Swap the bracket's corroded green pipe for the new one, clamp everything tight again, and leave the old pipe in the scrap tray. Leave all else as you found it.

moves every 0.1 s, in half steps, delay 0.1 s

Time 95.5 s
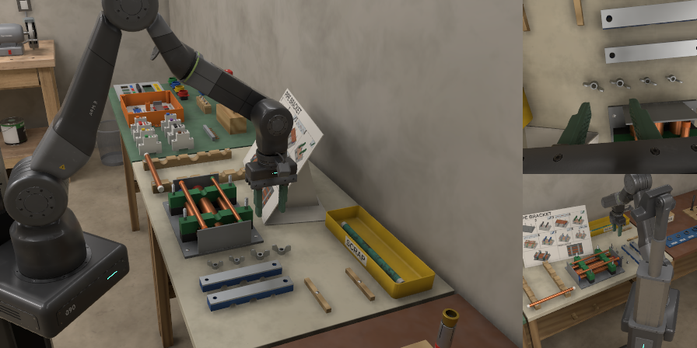C527 R506653494501600500407501463048e438532486

R408498555
R417498565
R423500575
R428500579
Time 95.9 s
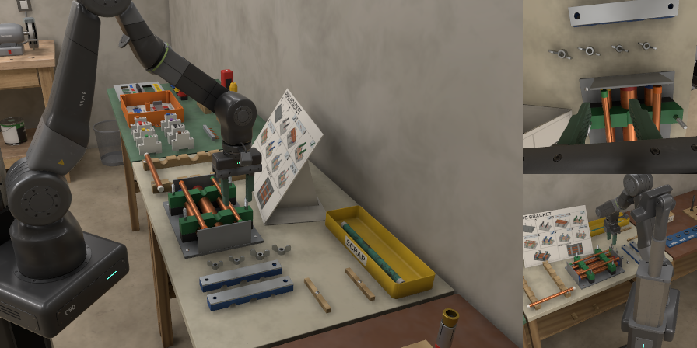C527 R487653509501600500407500463048e426527491

R432498581
R433498582
R433498583
R433498583
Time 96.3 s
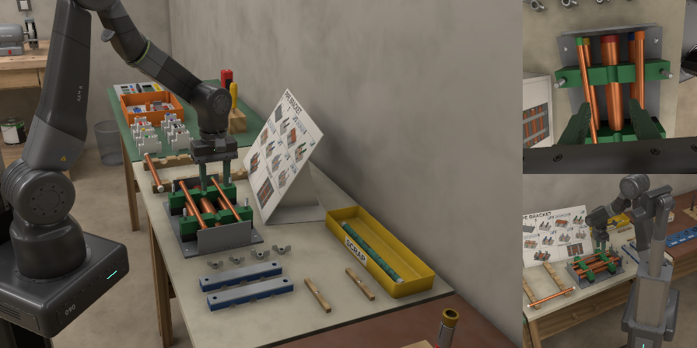C527 R472653528500600499407500463048e418526497

R433498582
R435500582
R434500584
R434498584
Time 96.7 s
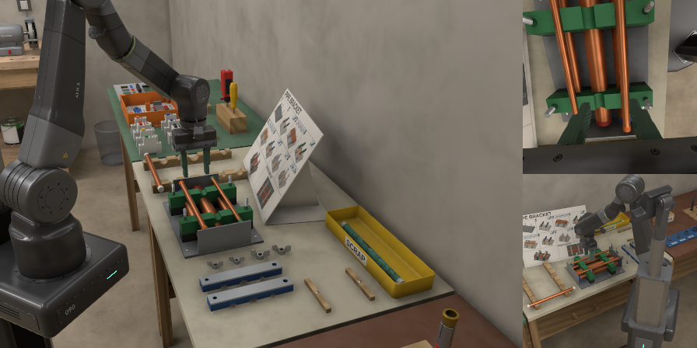C527 R458653546501600499407500463048e411527503

R435498582
R435500582
R433500582
R433498582
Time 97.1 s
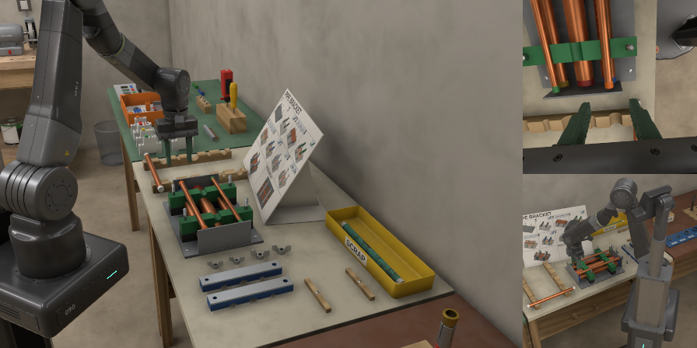C527 R445653563501600499407500463048e407528510

R435498582
R435498582
R436500581
R439500573
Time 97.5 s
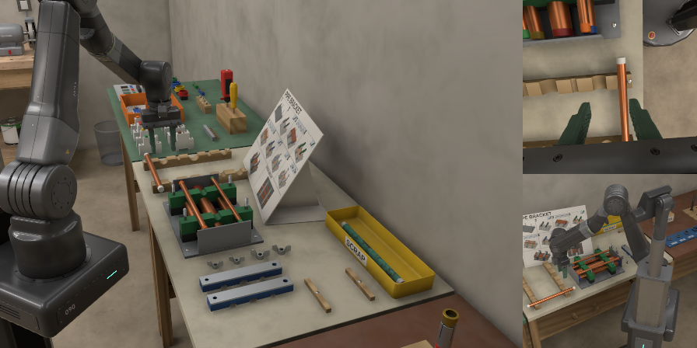C527 R428653584501600499407500463048e399533521

R448498564
R463498547
R476500528
R490498513
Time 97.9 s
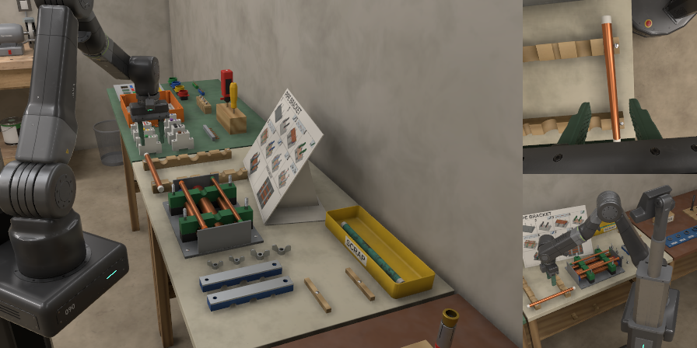C527 R419653596501600499407500463048e395536527

R499498502
hold
hold
hold
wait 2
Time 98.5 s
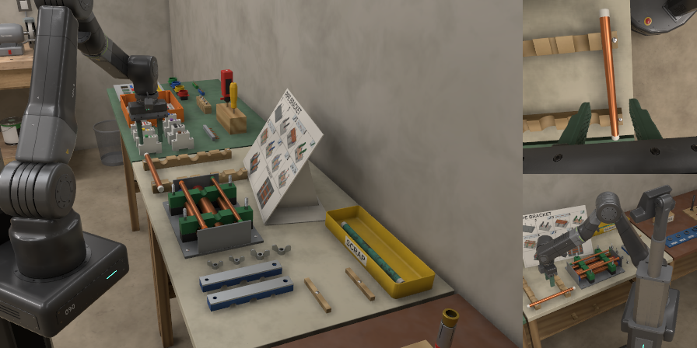C527 R419653596500600500407500463048e395536528

R504500495
hold
hold
hold
R501510498500500500490
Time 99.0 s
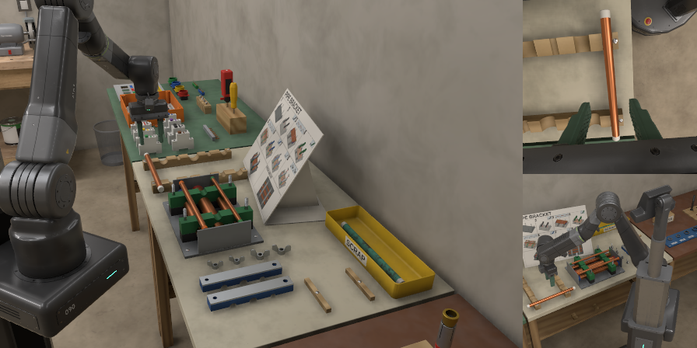C527 R419653596500600500407500463048e395536527

R498526499
R497550501
R497570501
R498582499
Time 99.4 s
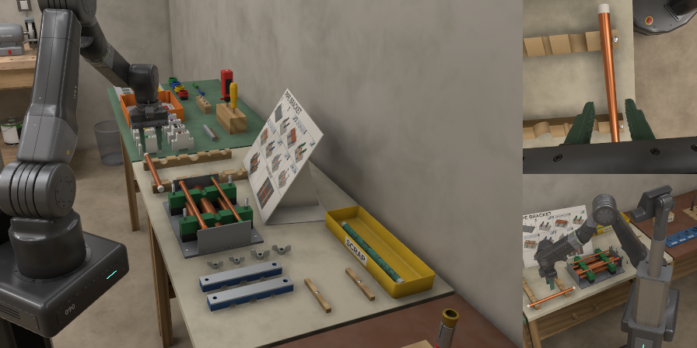C527 R419664596500600500407500463038e396541534

R499582497
R501566498
R501546498
R502528496
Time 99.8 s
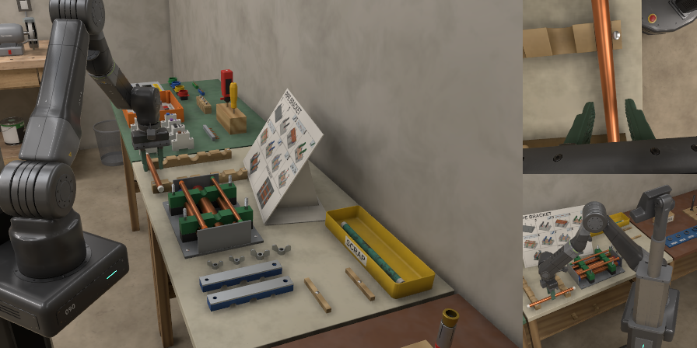C527 R419679597500600499407500463038e397548542

R502514496
R501504498
hold
R501498498500500500462
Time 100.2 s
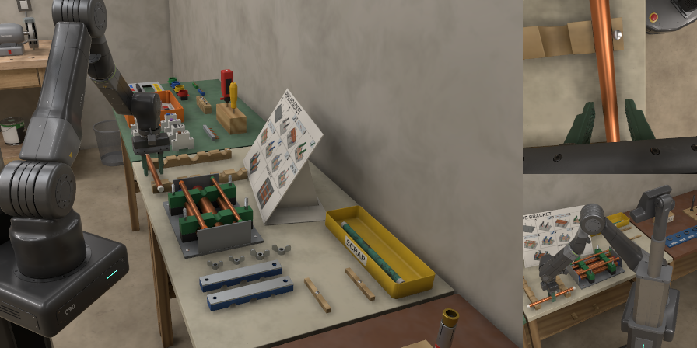C527 R419681597500600500407500463038e397549544

hold
hold
hold
hold
hold
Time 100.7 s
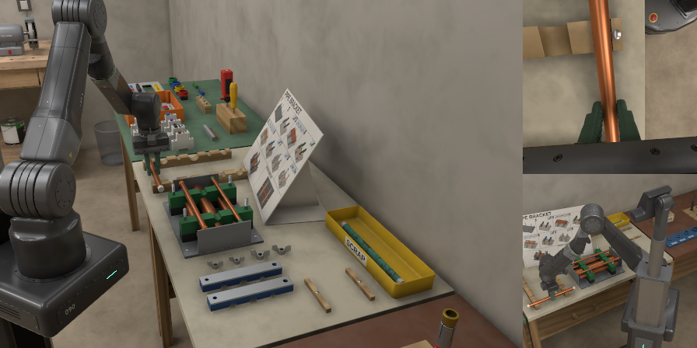C527 R419681596500600499407500463017e397549544

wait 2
R501492498
R501482498
R501464498
R502446496
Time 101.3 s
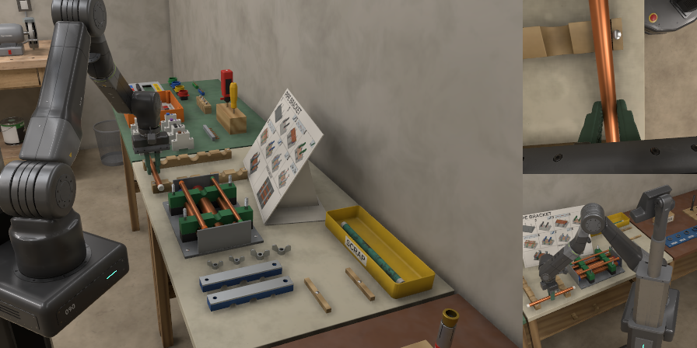C527 R419679596500600499407500463017e396547541

R503424493
R510410487
R522418473
R533434458
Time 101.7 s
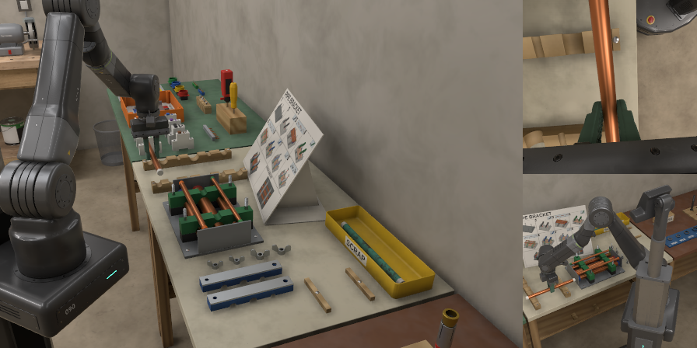C527 R420664595500600500407500463017e396540533

R548456440
R561476427
R567490418
R567496417500500500500
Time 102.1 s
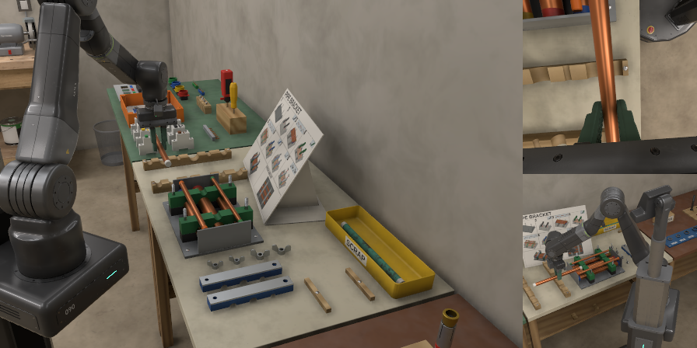C527 R431654581500600500407500463017e402532519

R568498415
R568498415
R568498415
R568498415
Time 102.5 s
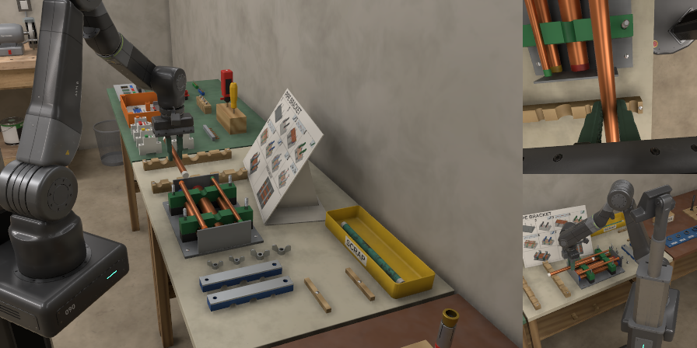C527 R446653562500600500407500463017e408528510

R570498416
R569500417
R567506418
R562514423
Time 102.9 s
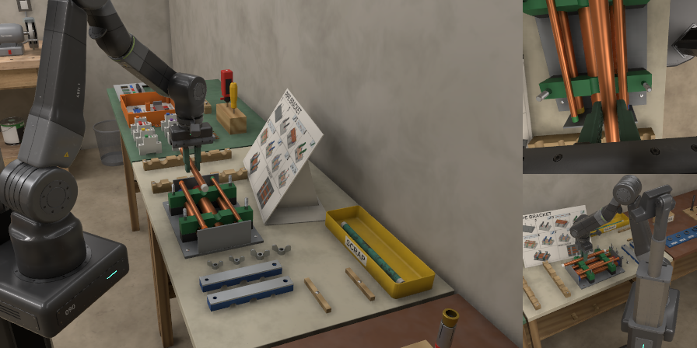C527 R462654544500600500407500463017e414527503

R547526442
R531538462
R516550481
R503554493
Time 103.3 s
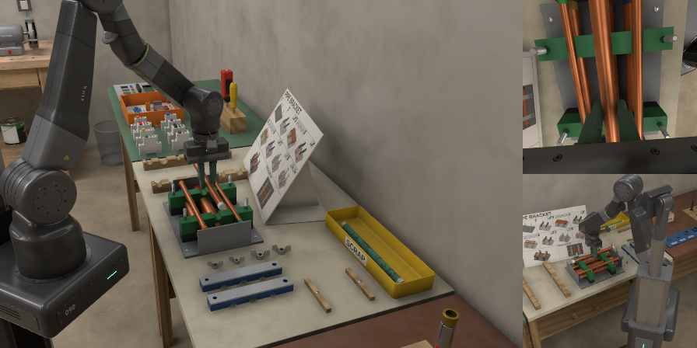C527 R471661533500600500407500463017e423530504

R498544499
R498530499
R499518497
R499512497
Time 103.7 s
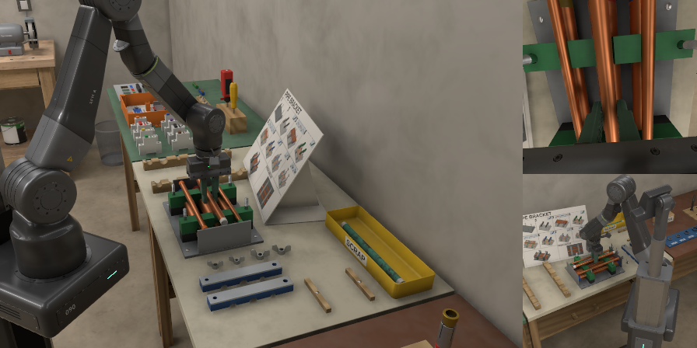C527 R471670532500600500407500463017e427534509

R498506499
R500504500
hold
hold
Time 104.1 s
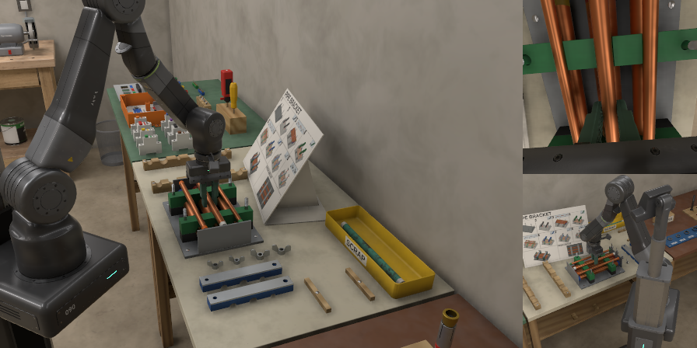C527 R471672532500600500407500463017e428534510

hold
R498498499500500500519
hold
hold
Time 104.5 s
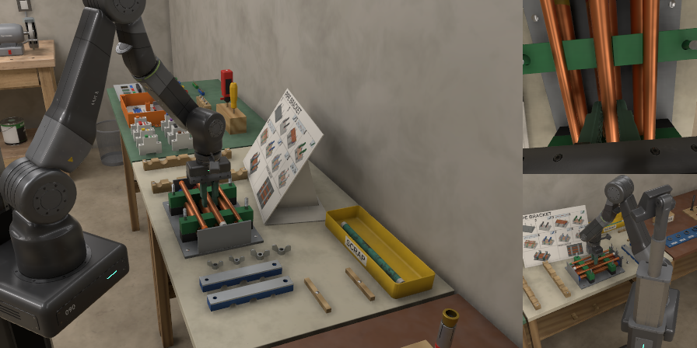C527 R471672532500600500407500463017e428534510

hold
hold
hold
R501498498
R501488498
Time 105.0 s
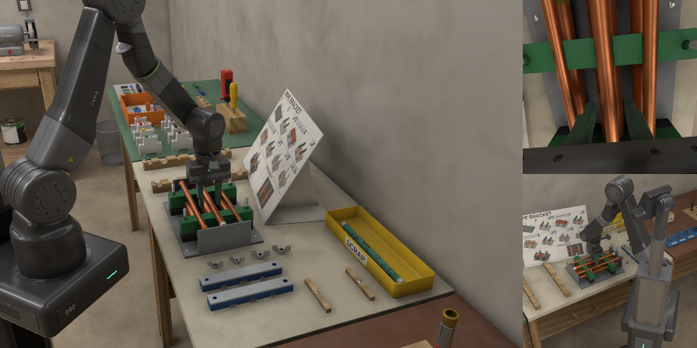C527 R471672532500600500407500463036e428534510

R499474497
R497456497
R500446496500496500512
R504450482500484500500
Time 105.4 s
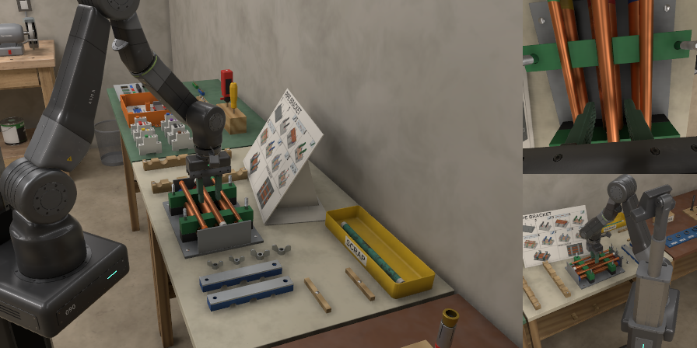C527 R471664532500600500407500463036e423530504

R511460463500468500500
R518472438500452500500
R525480417500440500500
R529488405500434500500
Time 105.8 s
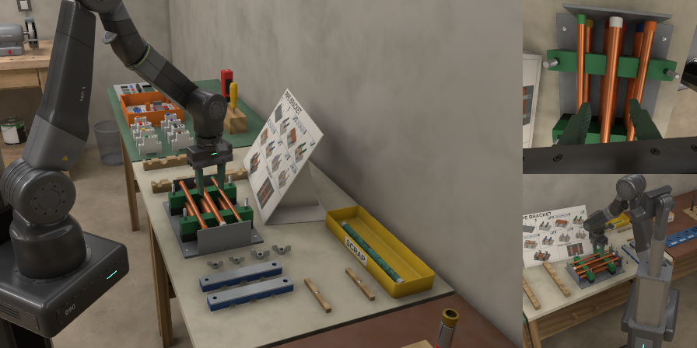C527 R474657522500600500422500438048e421526495

R529494403500434500500
R529498403498434499500
R530500402498432499500
R530500402498432499500
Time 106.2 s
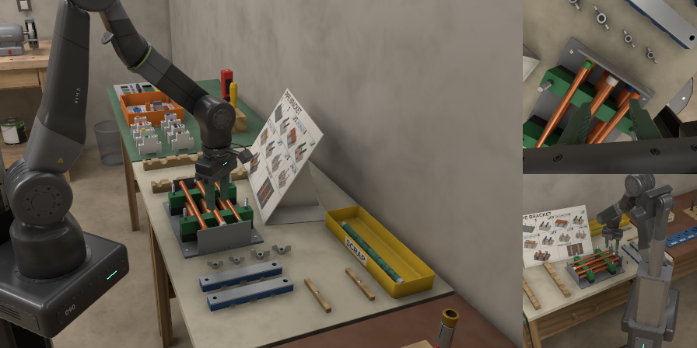C527 R481655501500600500462500407048e424525486

R530500402498434499500
R530500402498434499500
R530500402498434499500
R528502401498446499500
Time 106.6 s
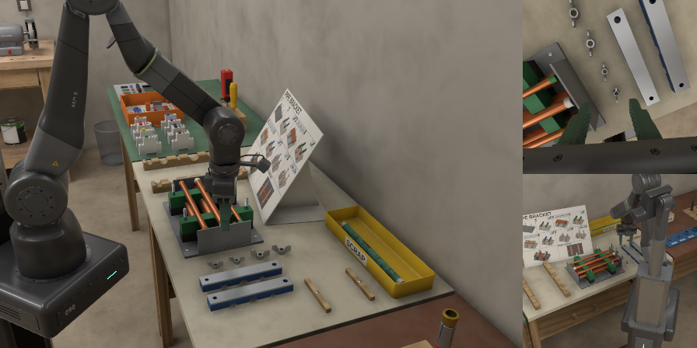C527 R488655479500600500513500401048e428526478

R529504403498460499500
R528510412498478499500
R522516424
R515518449
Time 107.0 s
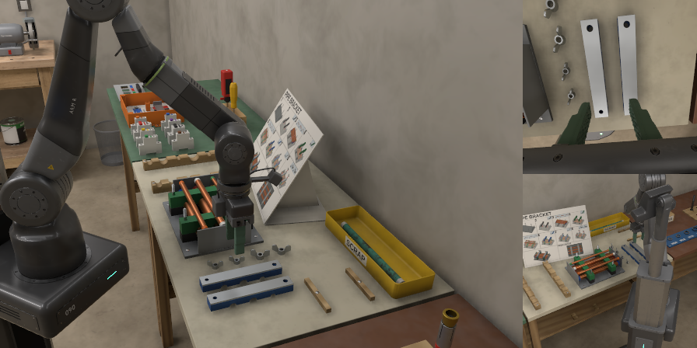C527 R494657459500600500537500407048e435529470

R507518475500500500500
R502510492
hold
hold
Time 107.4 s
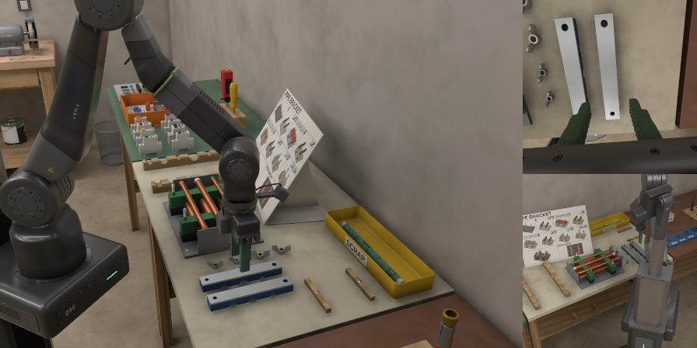C527 R495660454500600501537501407048e438530469

hold
hold
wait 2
R497500503
hold
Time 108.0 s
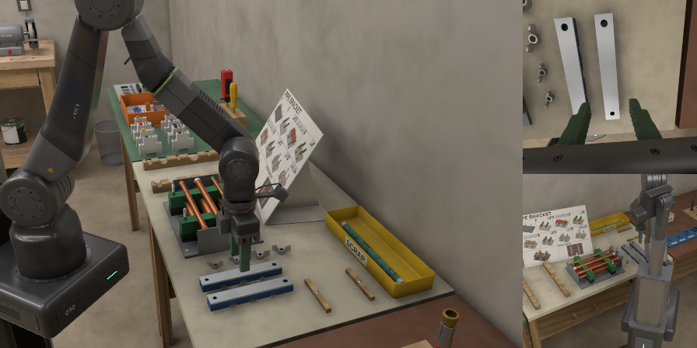C527 R495660454500600500537500407048e438530469

R497498501
hold
hold
R500508500500500500497
R504520500
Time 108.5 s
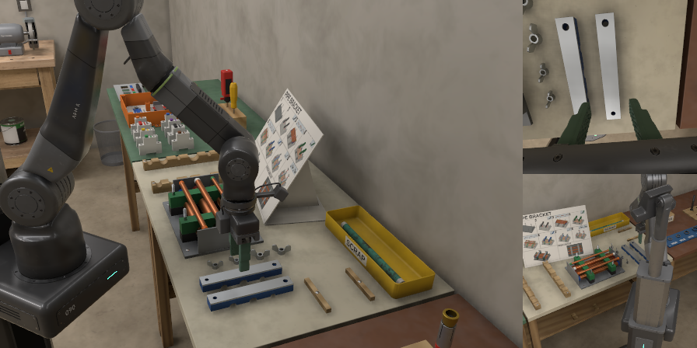C527 R495660454500600500537500407048e439530469

R508538502
R510554502
R505564503
R502566501
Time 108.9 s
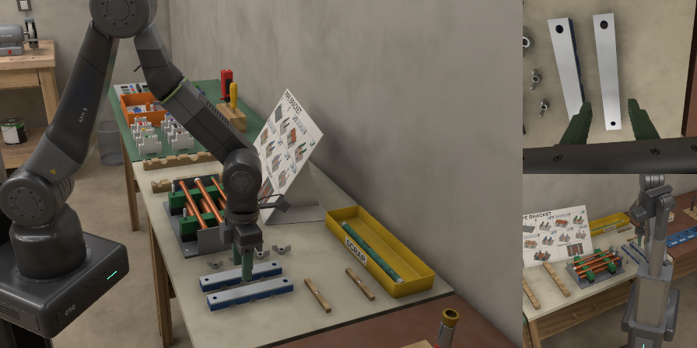C527 R497670455500600500537500407045e449536470

R498554499
R498538499
R498522499
R497512501
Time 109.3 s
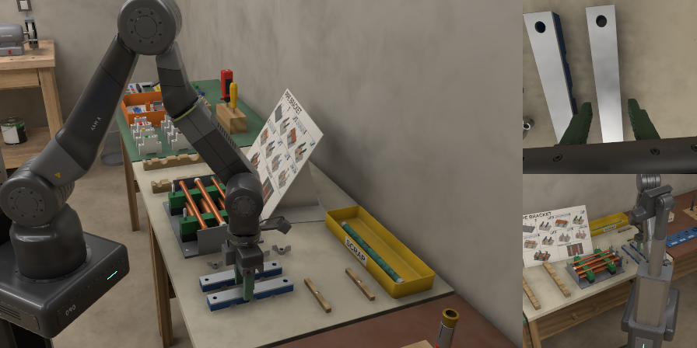C527 R497681455500600500537500407045e455541470

R497504501
hold
hold
R498498499500500500460
R498498499500500500460
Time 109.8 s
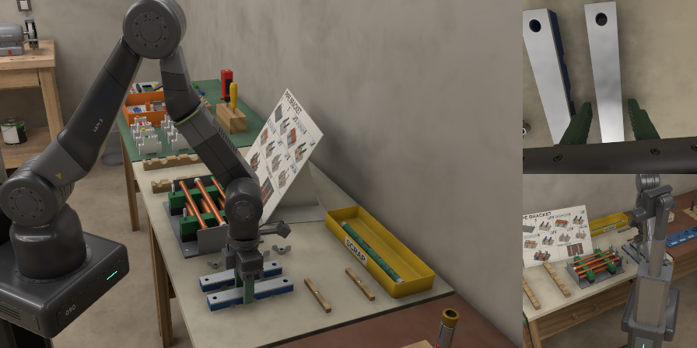C527 R497683455500600500537500407045e457542470

R498498499500500500460
R498498499500500500469
hold
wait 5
R496492498
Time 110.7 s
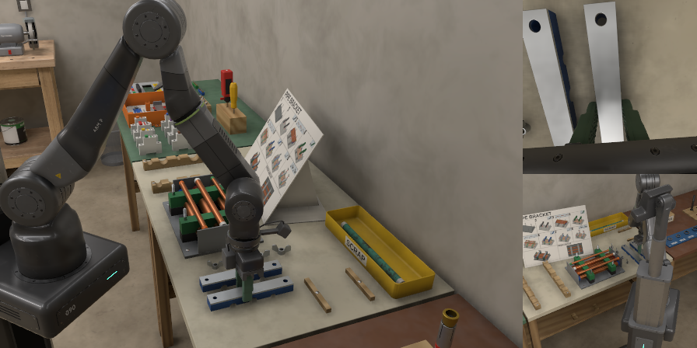C527 R497683455500600500537500407029e457542470

R496482500
R497464501
R498446499
R497422501
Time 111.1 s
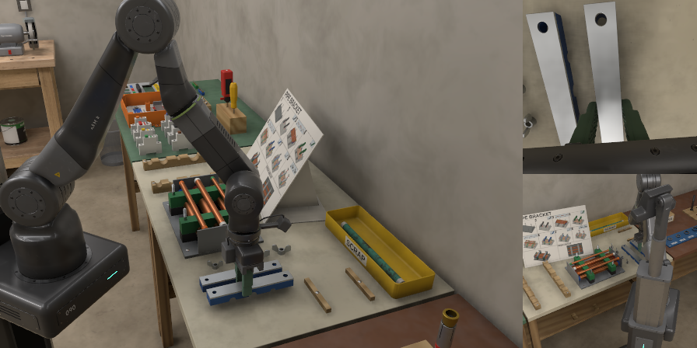C527 R497676455500600500537500407029e451538470

R496404505
R492404518
R485416533
R477438555
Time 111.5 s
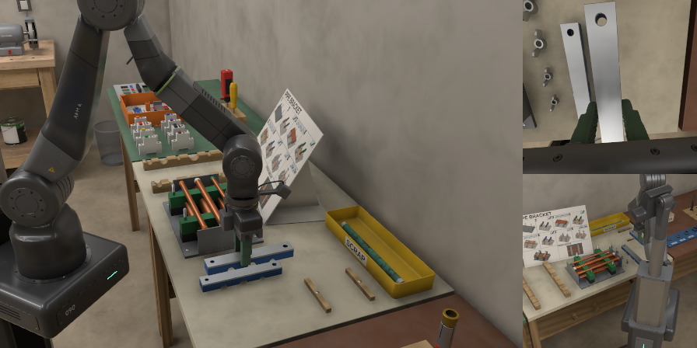C527 R496656459500600500537500407029e435528471

R468460573
R461478588
R460490596
R458498600
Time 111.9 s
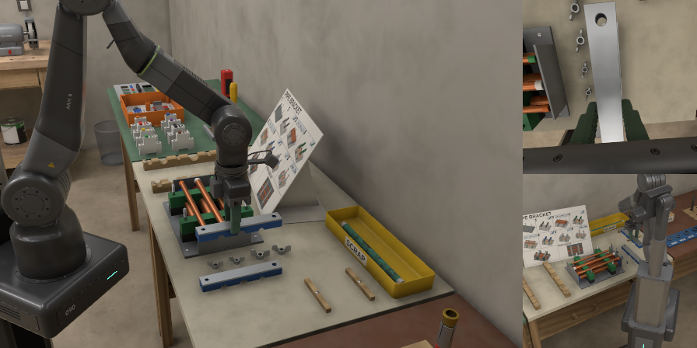C527 R489650475500600500537500407029e426525476

R458500600
R458500600
R456498599
R458498600
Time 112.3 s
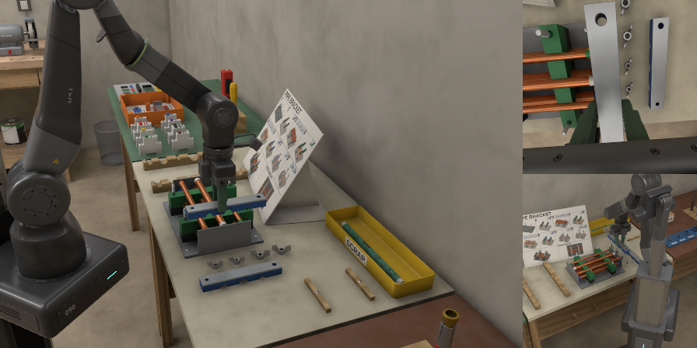C527 R479650500500600499537500407029e418524485

R458498600
R458498600
R458498600
R460500600
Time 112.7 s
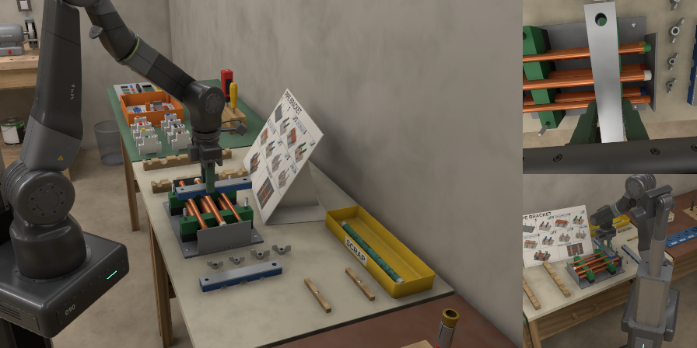C527 R470650522500600499537499407029e414524492

R459502598
R461504592
R466510583
R477520560
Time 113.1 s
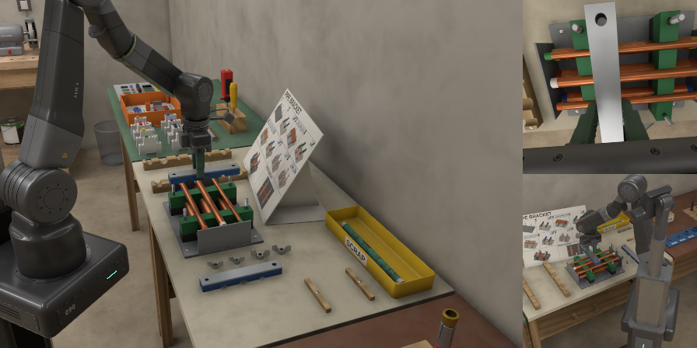C527 R463651541500600499537499407029e413525499

R487526532
R495522511
R499514502
R501512498
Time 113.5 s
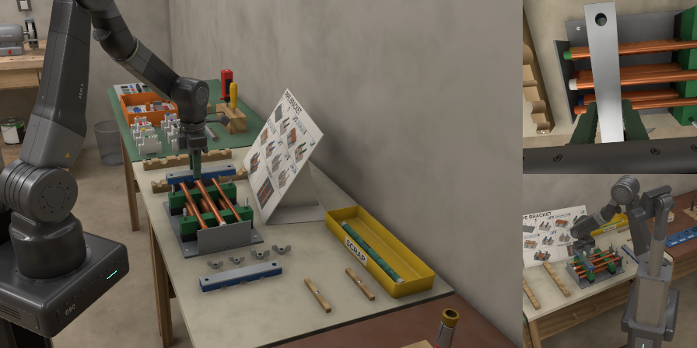C527 R460657548500600500537500407029e414528507

R501510498
R501506498
R498506499
hold
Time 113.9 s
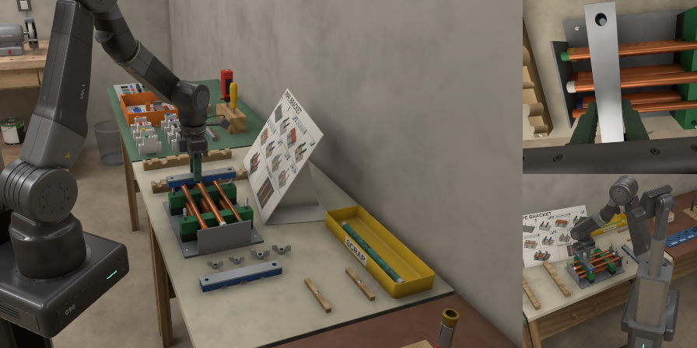C527 R460659547500600500537500407030e415529508

hold
hold
R498508499
R498518499
R498524499
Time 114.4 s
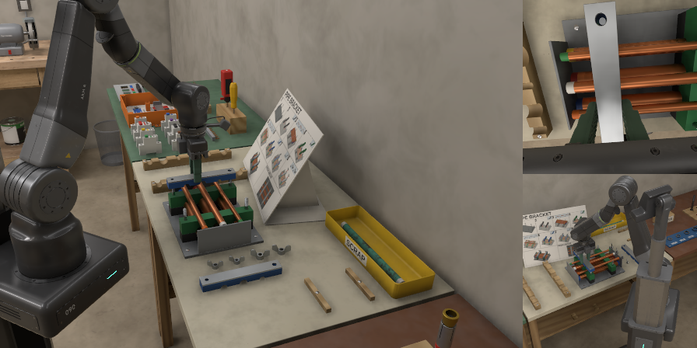C527 R460660547500600500537500407029e415530509

R498526499
R498518499
R498508499
R498502499
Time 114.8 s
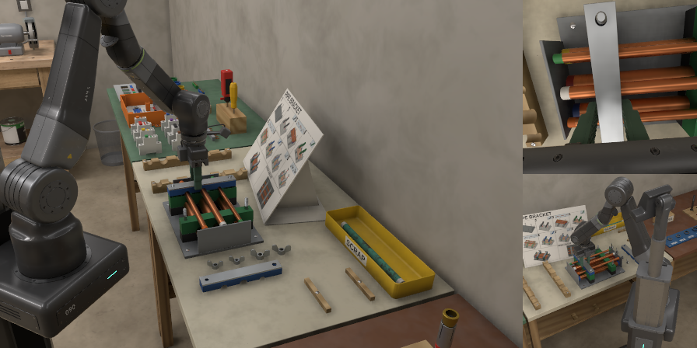C527 R460665547500600500537500407030e418532512

R498504499500500500516
R498502499
hold
hold
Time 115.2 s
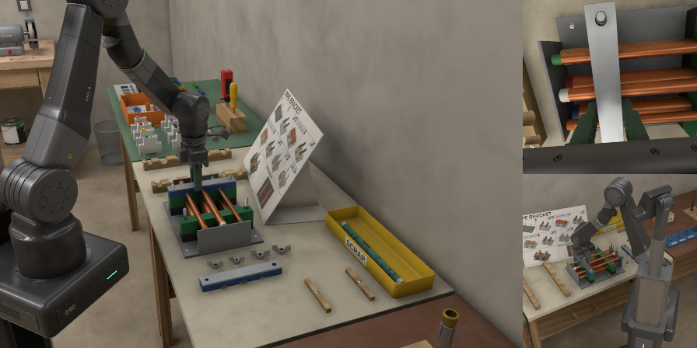C527 R460666548500600500537500407043e418532513

hold
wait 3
R500500496
hold
hold
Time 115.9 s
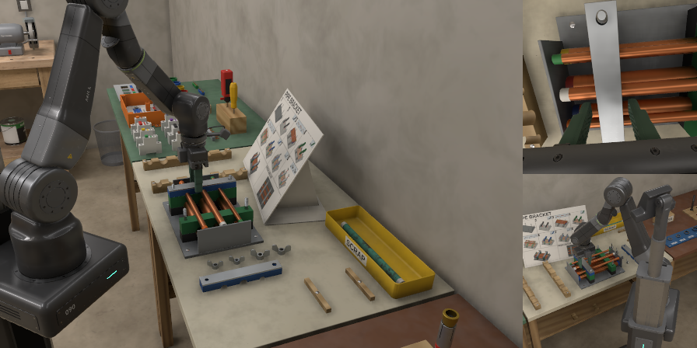C527 R460666547500600500537500407046e418532513

R501498498
hold
R501496498
R499484497
R499470497
R502458492
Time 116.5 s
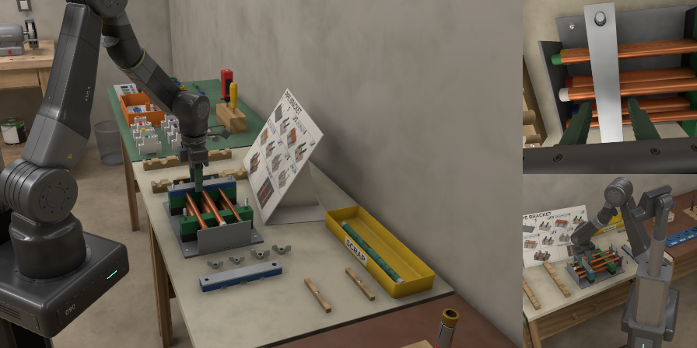C527 R460665547500600500537500407046e418532512

R506454483500500500503
R515468458
R525486432
R533494410
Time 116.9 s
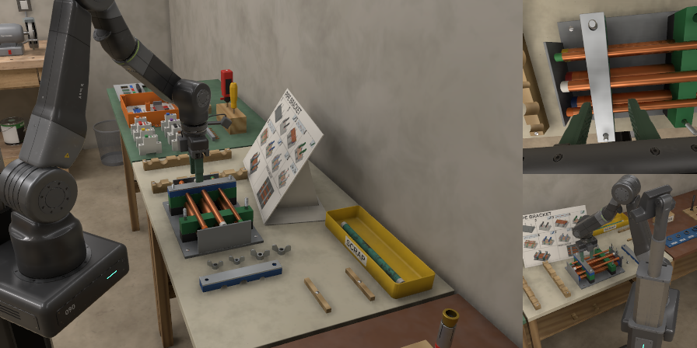C527 R463656541500600500537500407046e415527502

R537496401
R537498396
R537500396
R539500397
